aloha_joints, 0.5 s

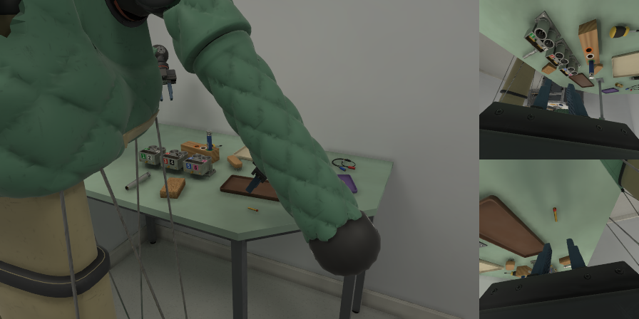R joints -17 40 -11 123 61 -74 121, 452 -255 88, 6 55 -84, -99 10 0, 30. L joints 53 40 -58 80 101 -103 76, 774 250 261, -50 -42 -75, 64 -76 0, 30. Torso joints 931. Base. Camera -572 -628 658, 85 35 -40, 37 -93 -1
[0.920, 0.705, -1.004, 1.393, 1.768, -1.789, 1.326, 0.28, -0.298, 0.705, -0.196, 2.141, 1.071, -1.292, 2.105, 0.28, 0.931, 0.000, 0.000, 0.000]

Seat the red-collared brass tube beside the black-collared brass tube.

[0.921, 0.703, -1.005, 1.389, 1.767, -1.790, 1.324, 0.28, -0.375, 0.669, -0.142, 2.074, 1.090, -1.182, 2.075, 0.28, 0.931, 0.000, 0.000, 0.000]
